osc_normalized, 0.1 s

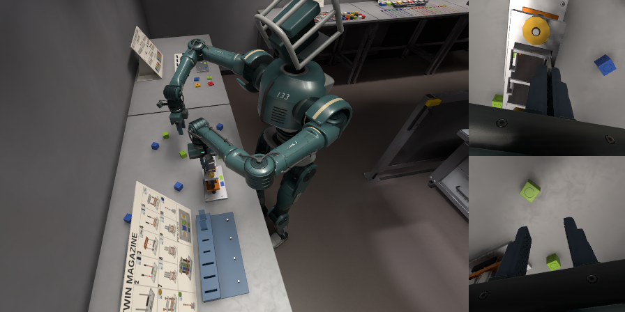R 418 -299 170, -1 0 -100, -57 -82 1, 40. L 422 -29 167, 1 2 -100, 94 -35 1, 3. Base. Camera 626 581 919, -34 -58 -74, -86 51 -1

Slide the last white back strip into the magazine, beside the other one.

[0.000, 0.000, 0.000, 0.000, 0.000, 0.000, 0.28, 0.000, 0.000, -0.018, -0.005, 0.012, -0.014, 1.00, 0.000, 0.000, 0.000]
